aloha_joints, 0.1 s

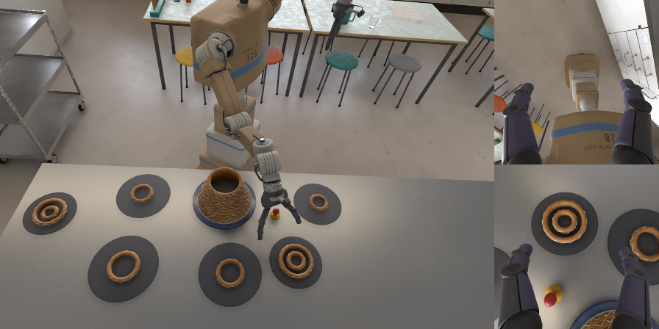R joints 46 26 28 63 17 -77 73, 519 -674 110, 45 -36 -82, -62 -78 0, 126, tips 0 -75 146, 0 74 147. L joints 154 -16 -147 62 -41 87 -94, 399 72 412, 1 -1 -100, 0 -100 1, 126, tips 0 75 146, 0 -74 147. Torso joints 577. Base. Camera 564 -1162 994, -23 59 -77, 89 44 8
[2.696, -0.279, -2.561, 1.074, -0.715, 1.516, -1.648, 1.00, 0.000, 0.075, 0.146, 0.000, -0.074, 0.147, 0.795, 0.446, 0.481, 1.093, 0.289, -1.349, 1.278, 1.00, 0.000, -0.075, 0.146, 0.000, 0.074, 0.147, 0.577, 0.000, 0.000, 0.000]

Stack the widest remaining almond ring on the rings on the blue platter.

[2.708, -0.271, -2.551, 1.092, -0.722, 1.508, -1.649, 1.00, 0.000, 0.075, 0.146, 0.000, -0.074, 0.147, 0.786, 0.444, 0.483, 1.114, 0.291, -1.361, 1.276, 1.00, 0.000, -0.075, 0.146, 0.000, 0.074, 0.147, 0.577, 0.027, -0.038, 0.036]
